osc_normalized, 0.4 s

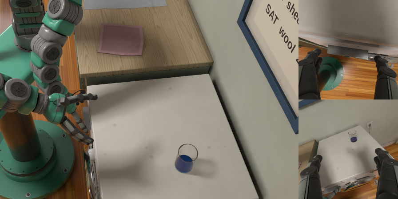R 576 -191 1101, 75 42 -51, 36 -91 -21, 126, tips 0 -75 146, 12 74 147, -12 74 147. L 425 -16 793, 35 26 -90, 65 -76 4, 126, tips 0 75 145, 12 -74 147, -12 -74 147. Camera 919 -725 2031, -18 59 -79, 91 40 9

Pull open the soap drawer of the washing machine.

[0.000, 0.000, 0.000, 0.000, 0.000, 0.000, -1.00, 0.000, 0.000, 0.000, 0.000, 0.000, 0.000, 0.000, 0.000, 0.000, 0.041, 0.035, -0.200, 0.004, 0.000, 0.002, -0.84, 0.000, -0.065, 0.001, 0.000, 0.065, 0.001, 0.000, 0.065, 0.001]
